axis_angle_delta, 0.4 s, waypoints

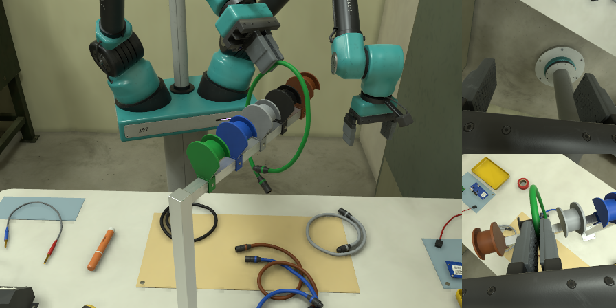R 774 24 451, 75 30 -59, 48 -86 16, 7. L 629 348 164, 0 0 -100, 0 -100 0, 94. Camera 1469 -240 758, -80 23 -56, 27 96 1

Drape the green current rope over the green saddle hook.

right position: 5.6 -7.5 0.0; rotation: -0.42 -0.32 -0.85 0.2; gripper: 0.0
